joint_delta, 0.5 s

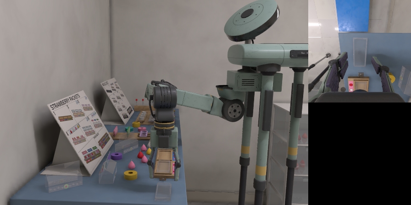R joints -17 104 -88 82 104 -94 10, 516 496 68, 0 0 -100, 100 0 0, 66. Torso joints 593. Base. Camera 491 1389 447, 6 -98 -16, -100 -7 1

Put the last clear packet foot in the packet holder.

R504487493509487512513500 B500500500
